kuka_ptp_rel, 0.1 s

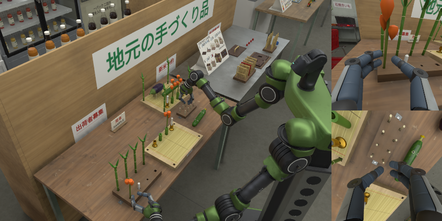R joints 39 28 93 22 -94 137, 539 -553 133, -9 -9 -99, -98 -16 11, 12, tips 0 -15 145, 12 14 146, -12 14 146. L joints 22 26 52 86 -97 -13, 711 233 98, 82 -58 -3, -58 -82 -3, 20, tips 0 19 146, 12 -18 146, -12 -18 146. Torso joints 593. Base. Camera 465 1050 1372, 10 -76 -64, -99 -16 3

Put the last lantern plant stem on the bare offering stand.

R: PTP_REL {A1 -0.01, A2 -0.04, A3 0.12, A4 -0.01, A5 -0.05, A6 0.03}
R: GRIP(12.0)
L: PTP_REL {A1 -0.85, A2 1.64, A3 -2.80, A4 0.16, A5 0.89, A6 -1.10}
L: GRIP(20.2)
